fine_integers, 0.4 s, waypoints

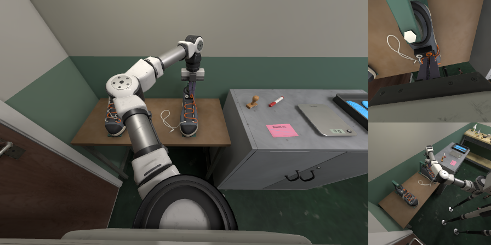R 802 -33 187, -16 -1 -99, 1 -100 1, 5. Base. Camera 246 1 602, 63 1 -77, 1 -100 0
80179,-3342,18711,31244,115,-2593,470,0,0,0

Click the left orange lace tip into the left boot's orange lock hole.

80484,-3247,18197,31232,105,-2608,1973,9,16,2
